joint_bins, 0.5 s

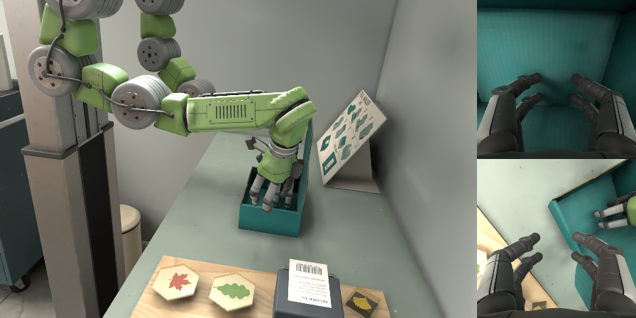R joints 1 -22 82 39 66 -132 -12, 464 -130 960, -9 30 -95, 46 86 22, 50, tips 19 -33 147, 18 33 146, -18 33 146, -18 -33 146. L joints -14 -2 40 55 39 -112 -40, 500 79 839, 1 -5 -100, 1 100 -5, 45, tips 18 31 147, 18 -31 147, -18 -31 147, -18 31 147. Torso joints 803. Base. Camera 469 -868 1381, -11 91 -41, 99 15 7

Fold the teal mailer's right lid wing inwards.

165 144 134 90 169 125 159 100 128 128 128 128 128 128 128 128 128 128 128 128 128 128 128 128 128 128 128 106 128 128 128 128 128 128 128 128 128 128 128 128 128 128 128 128
